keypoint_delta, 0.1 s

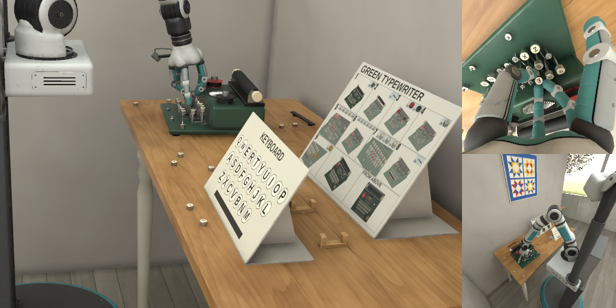R -78 503 1986, 26 97 5, 94 -26 23, 15, tips 0 -18 147, 98 -32 140, 9 12 145, -9 10 144, -97 -31 140. Base. Camera 580, 2 33 94, 100 -7 0

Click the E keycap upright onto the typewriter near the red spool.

R501497500493502499507499503t500503500i510496493m502503503r498504504l489497493 B500500500
